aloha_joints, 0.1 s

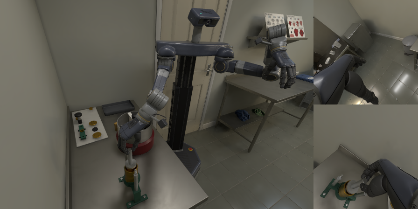R joints 20 66 -17 50 -18 -93 55, 654 -444 268, 2 -6 -100, 34 -94 6, 10, tips 15 34 124, 23 59 125, 6 59 125, -10 43 56, -22 42 51. L joints 47 95 -39 94 70 -113 35, 488 253 498, 0 0 -100, -100 0 0, 96, tips 15 12 123, 21 -106 124, 4 -106 125, -13 -107 122, -28 -104 102. Torso joints 649. Base. Camera 1101 -406 734, -86 12 -49, 12 99 4
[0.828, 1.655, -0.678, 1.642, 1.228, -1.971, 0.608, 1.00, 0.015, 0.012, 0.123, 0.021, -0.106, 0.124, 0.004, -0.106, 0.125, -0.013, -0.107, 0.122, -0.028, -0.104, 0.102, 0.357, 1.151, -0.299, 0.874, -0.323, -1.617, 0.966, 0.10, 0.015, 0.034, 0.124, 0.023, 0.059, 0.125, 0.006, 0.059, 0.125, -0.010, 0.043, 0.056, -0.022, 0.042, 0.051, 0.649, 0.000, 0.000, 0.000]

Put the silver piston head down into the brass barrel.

[0.828, 1.656, -0.678, 1.643, 1.228, -1.971, 0.608, 1.00, 0.015, 0.012, 0.123, 0.021, -0.106, 0.124, 0.004, -0.106, 0.125, -0.013, -0.107, 0.122, -0.028, -0.104, 0.102, 0.357, 1.148, -0.299, 0.874, -0.323, -1.615, 0.968, 0.00, 0.015, 0.049, 0.119, 0.023, 0.052, 0.122, 0.006, 0.051, 0.122, -0.010, 0.043, 0.056, -0.021, 0.042, 0.051, 0.649, 0.000, 0.000, 0.000]
